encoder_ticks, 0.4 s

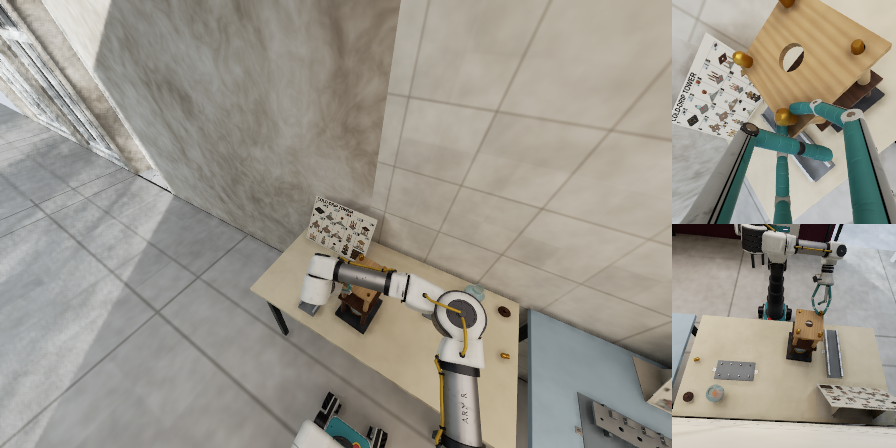R joints 112 -12 -94 89 -110 89 96, 495 252 339, 66 1 -75, -75 -9 -66, 43, tips 0 53 154, 14 6 199, -15 5 199. Torso joints 401. Base. Camera 60 40 1146, 61 35 -71, 50 -87 0
3322,1914,975,3062,795,3063,3146,43,0,53,154,14,6,199,-15,5,199,401,0,0,2048

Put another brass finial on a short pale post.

3322,1915,975,3062,795,3063,3146,52,0,53,155,20,10,198,-21,8,198,401,0,0,2048
